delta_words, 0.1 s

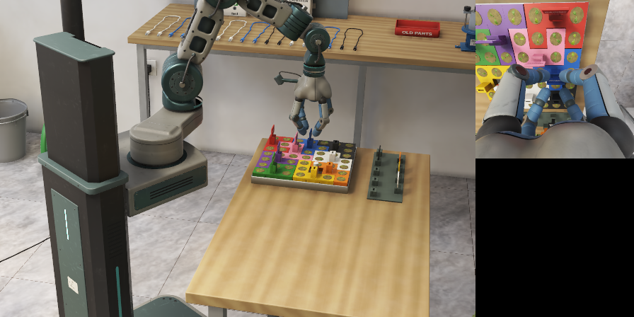R 212 847 1974, -1 100 -2, 85 2 52, 32, tips 0 -25 157, 24 0 157, 0 26 157, -25 0 157. Base. Camera 1740, 0 43 90, 100 -1 0

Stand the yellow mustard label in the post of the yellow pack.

R right 8 up 22 near 5 close 1t500499500i501500500m500499501r499500500 B500500500
